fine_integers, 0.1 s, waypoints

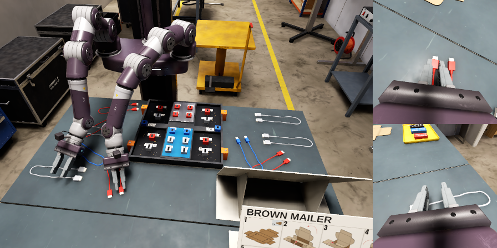R 645 -247 57, 83 -26 -50, -19 -97 18, 33. L 660 1 20, 68 23 -70, 32 -95 1, 17. Base. Camera 1133 307 837, -72 -7 -69, -9 100 0
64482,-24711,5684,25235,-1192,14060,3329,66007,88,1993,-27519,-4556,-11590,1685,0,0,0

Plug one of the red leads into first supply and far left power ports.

64521,-24594,5664,25250,-1223,14052,3329,66039,175,2874,-27464,-4708,-11579,0,-4,-10,-5
